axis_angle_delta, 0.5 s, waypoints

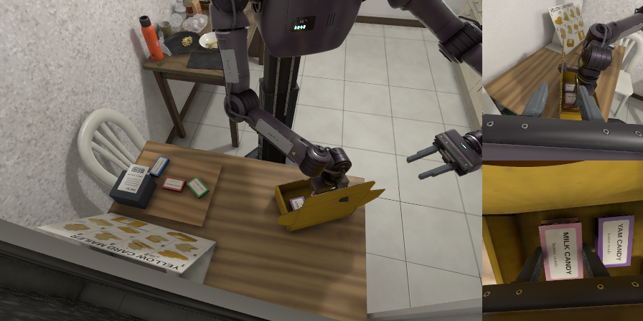R 468 15 49, 13 -1 -99, 5 -100 1, 54. L 526 196 300, 5 -93 -37, -100 -5 -1, 44. Base. Camera 804 -309 906, -55 6 -83, 18 98 -5

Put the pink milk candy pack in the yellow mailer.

right position: 0.0 0.0 -1.3; rotation: 0.75 0.66 0.01 1.0; gripper: 6.8
left position: 0.0 -0.1 0.1; rotation: 0.96 -0.23 -0.15 0.1
base: 0.0 0.0 0.0
